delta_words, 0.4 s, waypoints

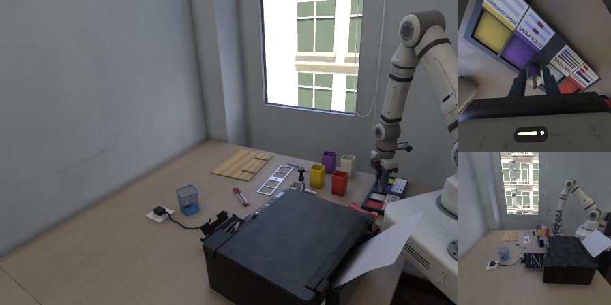R 533 729 1145, 0 100 0, 15 0 -99, 31. Base. Camera 785, -4 43 90, 100 9 0

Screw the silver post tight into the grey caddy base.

R right 0 tipaway 1 ccw 52 B500500500
